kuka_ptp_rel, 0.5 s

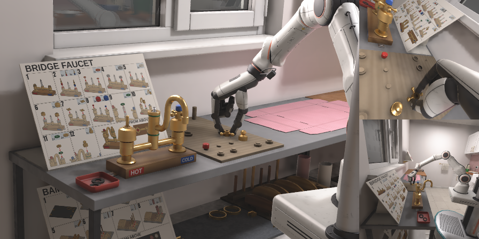R joints 10 39 81 26 66 -115, 720 24 33, 0 1 -100, 46 89 1, 6, tips 21 46 177, 22 85 178, 9 62 98, -14 57 87, -30 57 79. Torso joints 407. Base. Camera -927 921 559, 88 -39 -26, -39 -92 4

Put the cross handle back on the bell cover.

PTP_REL {A1 -0.28, A2 -1.87, A3 -0.11, A4 -1.35, A5 1.52, A6 1.34}
GRIP(0.0)
SET_middle({middle_x 0.1, middle_y 0.5, middle_z -1.8})
SET_ring({ring_x -0.4, ring_y 1.1, ring_z -0.8})
SET_little({little_x -0.3, little_y 0.2, little_z -0.9})
